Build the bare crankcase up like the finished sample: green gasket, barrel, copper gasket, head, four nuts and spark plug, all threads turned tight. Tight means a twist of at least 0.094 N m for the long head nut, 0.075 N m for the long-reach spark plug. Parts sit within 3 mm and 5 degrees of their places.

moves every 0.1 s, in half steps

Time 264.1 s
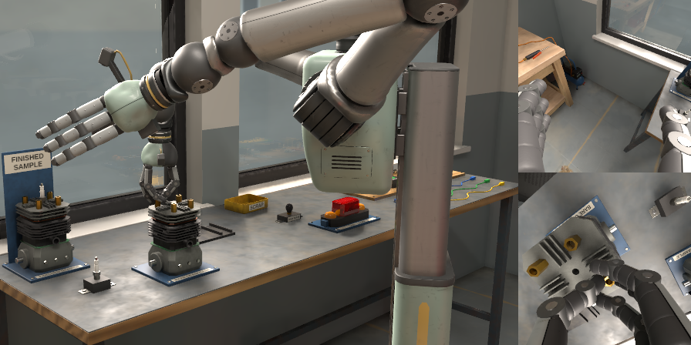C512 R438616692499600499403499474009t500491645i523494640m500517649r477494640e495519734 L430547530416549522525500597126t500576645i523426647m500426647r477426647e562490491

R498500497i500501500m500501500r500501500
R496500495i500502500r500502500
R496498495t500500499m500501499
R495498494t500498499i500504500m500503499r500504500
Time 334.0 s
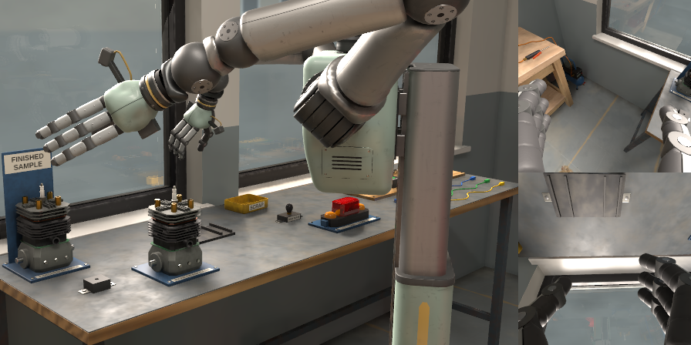C512 R451596759467591527436499423079t500451645i523548647m500548647r477548647e545523759 L430547530416549522525500597126t500576645i523426647m500426647r477426647e562490491

hold
hold
hold
hold
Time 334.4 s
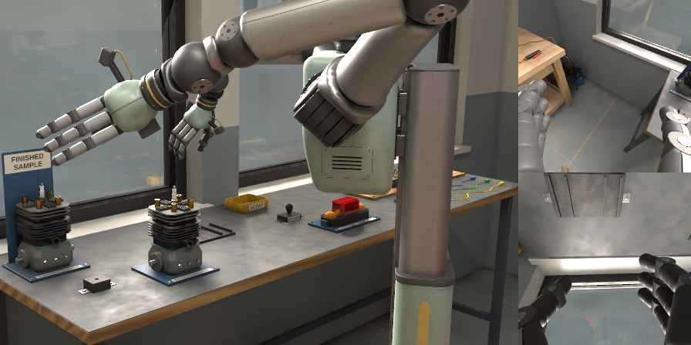C512 R451596759467591527436499423079t500451645i523548647m500548647r477548647e545523759 L430547530416549522525500597126t500576645i523426647m500426647r477426647e562490491

hold
hold
hold
hold
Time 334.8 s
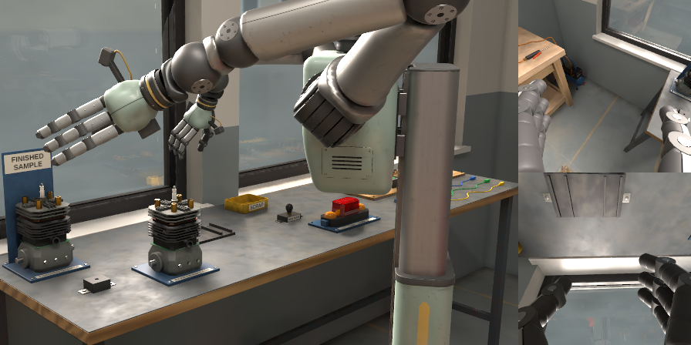C512 R451596759467591527436499423079t500451645i523548647m500548647r477548647e545523759 L430547530416549522525500597126t500576645i523426647m500426647r477426647e562490491

done
